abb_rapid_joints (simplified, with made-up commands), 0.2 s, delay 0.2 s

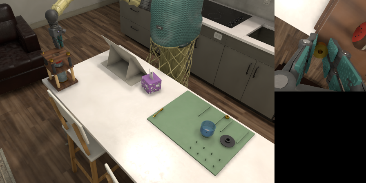R joints 121 51 49 77 113 80 105, 845 -493 287, 0 1 -100, 100 5 0, 22. Torso joints 762. Base. Camera 1776 902 1250, -60 -43 -67, -59 81 1
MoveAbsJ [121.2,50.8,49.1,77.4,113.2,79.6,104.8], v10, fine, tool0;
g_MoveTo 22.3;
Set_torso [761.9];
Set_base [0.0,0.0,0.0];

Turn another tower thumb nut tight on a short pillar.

MoveAbsJ [124.2,48.6,43.2,77.3,116.7,77.0,151.4], v150, fine, tool0;
g_MoveTo 0.1;
